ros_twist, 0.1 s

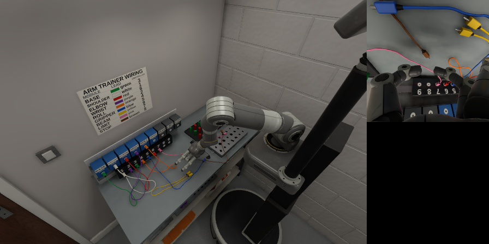R 496 231 69, 47 20 -86, -24 97 9, 26, tips 0 -26 158, 30 125 157, 0 23 160, -30 125 157. Base. Camera -53 759 1084, 56 -49 -67, -68 -74 -2

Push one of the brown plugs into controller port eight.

twist: {linear: {x: 0.014, y: 0.002, z: -0.064}, angular: {x: 0.00, y: -0.01, z: 0.10}}
gripper: {position: 0.026}
thumb: {thumb_x: 0.000, thumb_y: 0.000, thumb_z: 0.000}
index: {index_x: 0.000, index_y: 0.000, index_z: 0.000}
middle: {middle_x: 0.000, middle_y: 0.000, middle_z: 0.000}
ring: {ring_x: 0.000, ring_y: 0.000, ring_z: 0.000}
cmd_vel: {linear: {x: 0.000, y: 0.000}, angular: {z: 0.00}}
